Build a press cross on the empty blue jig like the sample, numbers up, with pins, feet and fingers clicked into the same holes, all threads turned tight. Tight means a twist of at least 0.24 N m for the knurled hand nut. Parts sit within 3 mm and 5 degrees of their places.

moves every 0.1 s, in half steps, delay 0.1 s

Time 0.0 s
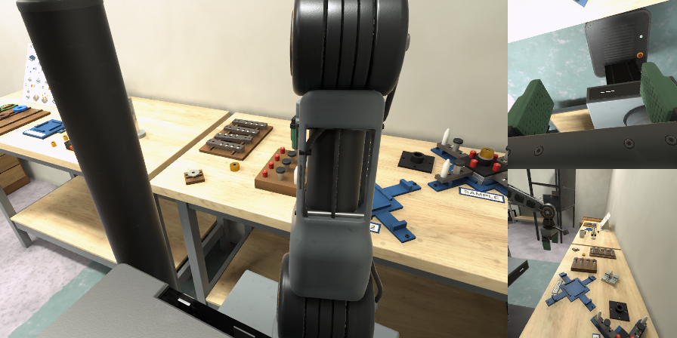C532 R532594414501600501587500451094e520519333

hold
R506500494500502500500
R515498483500506500500
R532496466500514500500
R549492447500522500500
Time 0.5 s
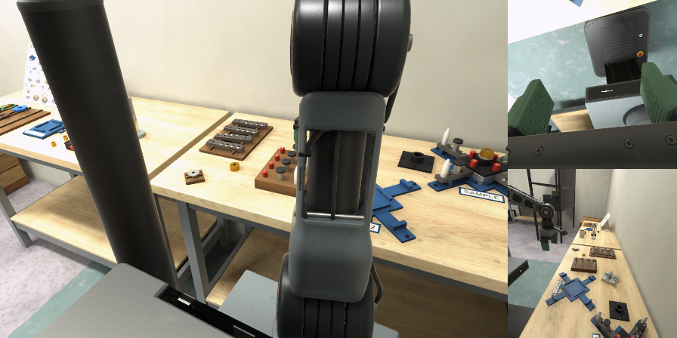C532 R534594412500600501585500448094e520519332

R562492432500526500500
R567492426500528500500
R564496432500528500500
R553502443498524500500
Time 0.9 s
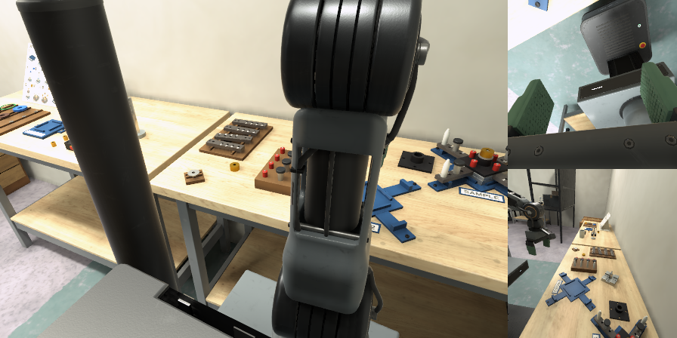C532 R548592397500600501574501432094e518518322

R538506460498516498500
R523510475500510498500
R511510489500506500500
R504506496
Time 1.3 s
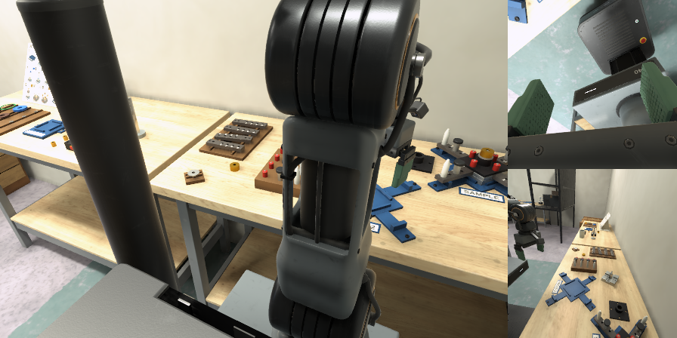C532 R555594389501600501565500424094e516519317

hold
hold
hold
B500500502
B500500507
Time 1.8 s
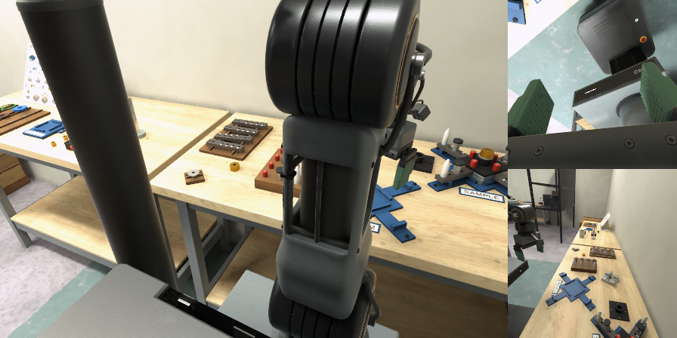C532 R555595389500600501565500424094e516519318

B500500515
B499500524
R498500500 B499500531
B499500538
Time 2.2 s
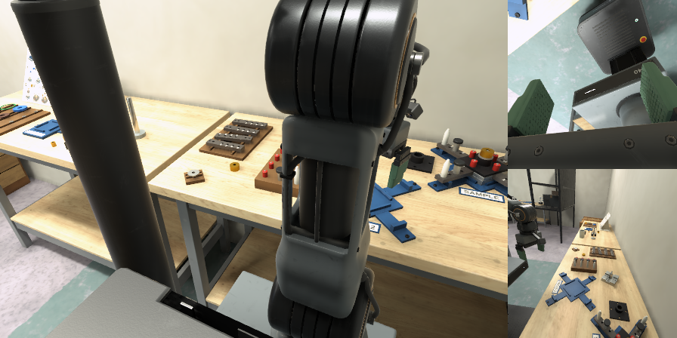C532 R553595391500600500567500426094e516519318

B499500544
B499500550
B499500555
B498500561
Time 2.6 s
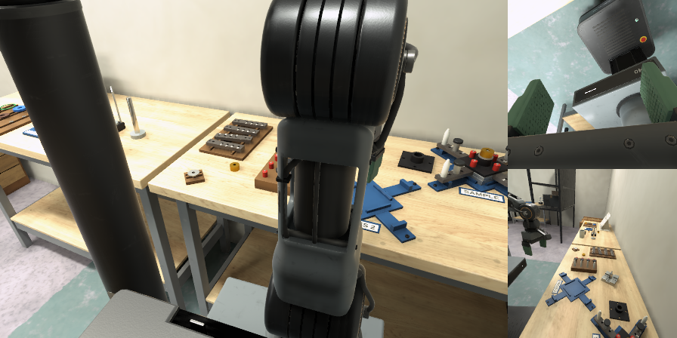C532 R541595395500600501577500436094e514519318

B498500566
B498500571
B498500575
R498500500 B498500578
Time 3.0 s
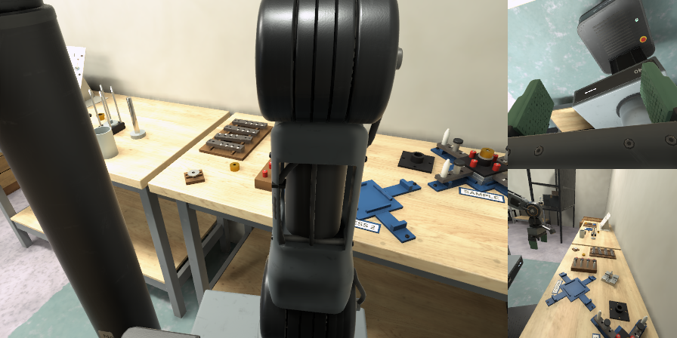C532 R523595398500600501588500452094e512519318

B498500581
B498500583
B498500585
B498500585
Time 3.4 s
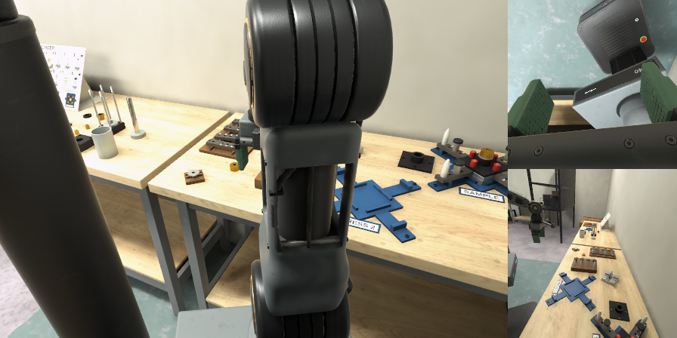C532 R500595398500600501597500475094e509519317

B498500585
B498500584
B498500584
B498500581
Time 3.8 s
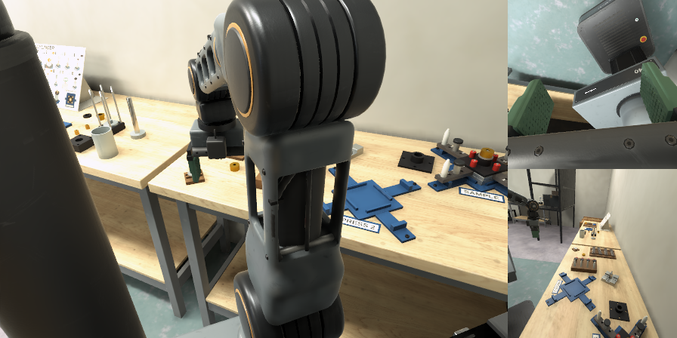C532 R478595392500600501600500500094e507519315

B498500578
B498500575
B498500571
B498500566
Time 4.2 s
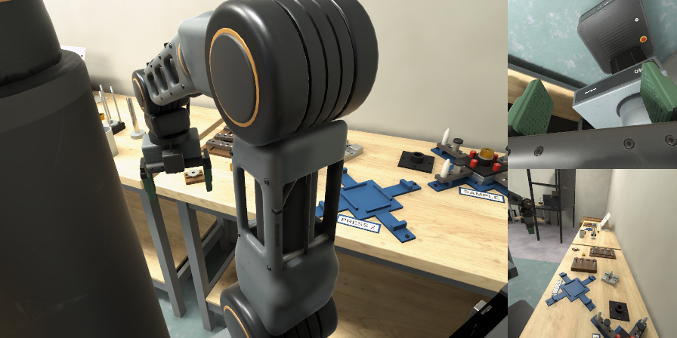C532 R459595381500600500597500523094e505519313

B498500561
B498500555
B499500549
R500500502 B499500543
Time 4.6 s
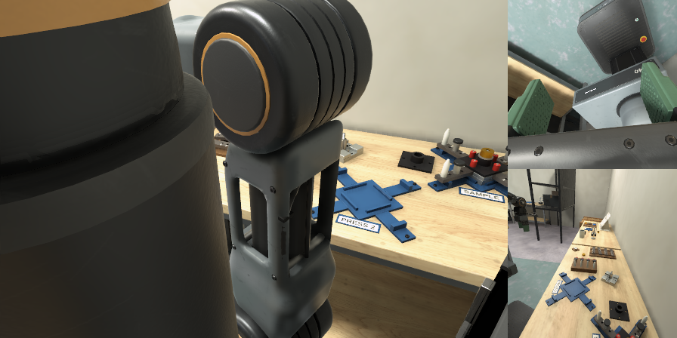C532 R446595369500600500591500541094e504519312

R500500502 B499500536
B499500529
R502498500 B499500521
B500500514
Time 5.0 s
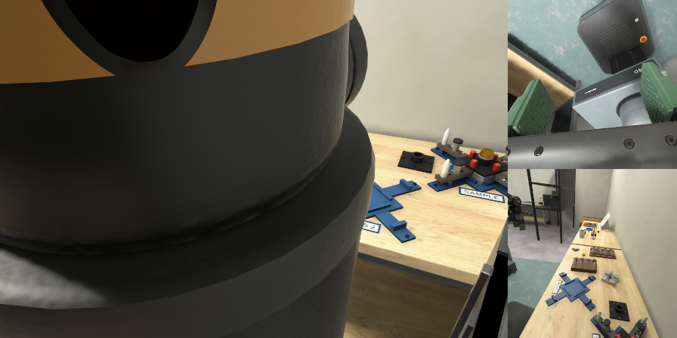C532 R439594361500600500586500551094e503519310

R502500502 B500500507
B505500499
B515500492
B529500484
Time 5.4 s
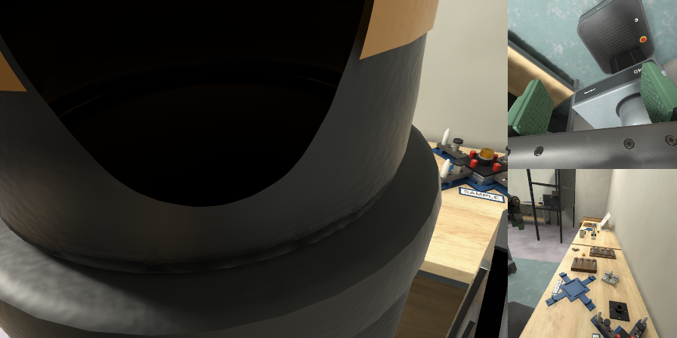C532 R438594359499600500585500553094e503519311

B541499477
B551499472
B558498470
B561498470
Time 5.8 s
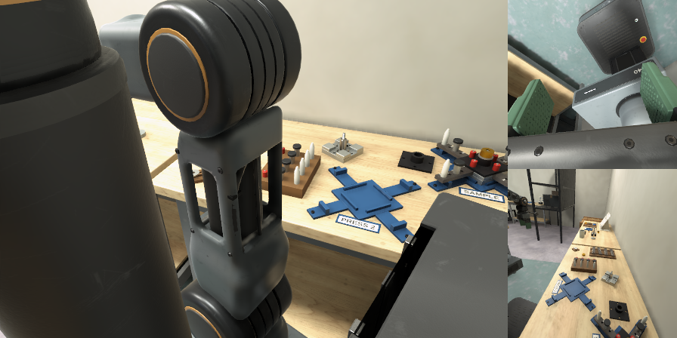C532 R428594374499600501588500548094e490519321

B561498470
B557499474
B550499476
B541499480
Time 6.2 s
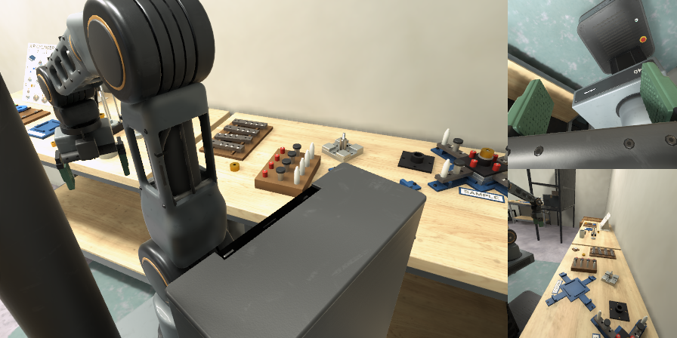C532 R415595398500600500592500540094e472519340

B529499486
B515500494
B505500497
B502500493
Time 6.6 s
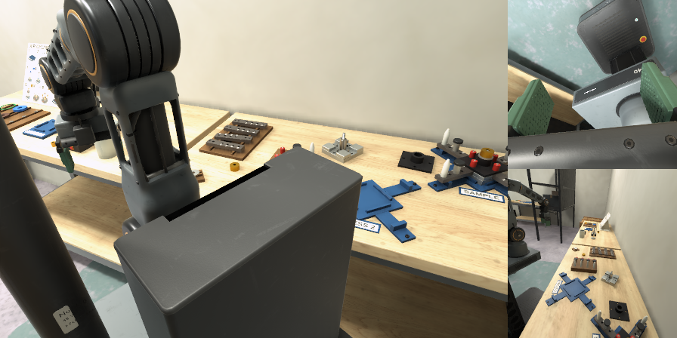C532 R409595411500600500593500536094e463519350

B504500483
B507499473
B510499465
B513499458
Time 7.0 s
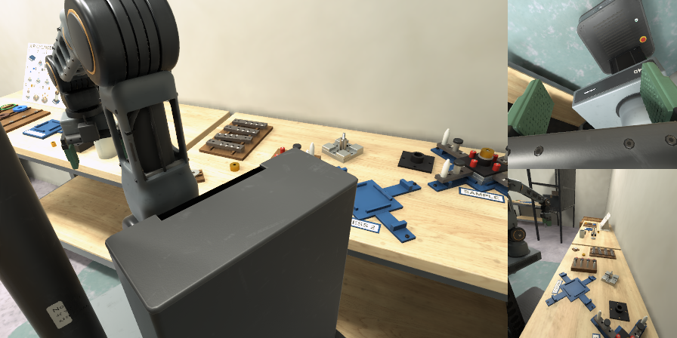C532 R410594414500600501594500533094e463519352

R500500502 B515499451
B517499444
B519499438
B520498433
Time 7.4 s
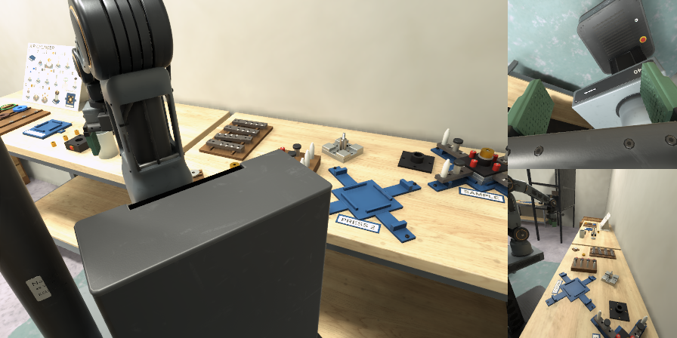C532 R418594428500600501598500518094e460519358

B522498428
R502500500 B523498425
B524498423
B524498421
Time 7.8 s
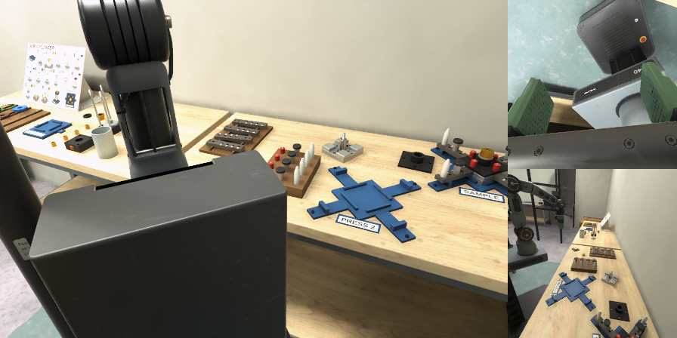C532 R433594445500600501600500496094e459519367

B525498419
B525498418
R500500500500502500500 B525498418
B524498421
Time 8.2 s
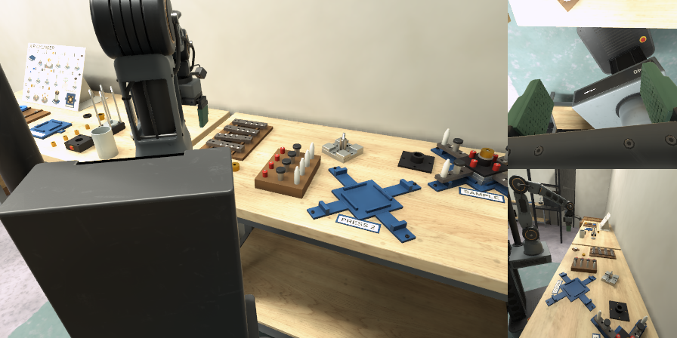C532 R453594460500600501596500472094e459519378

B523498423
B522498426
B521498430
B520498435
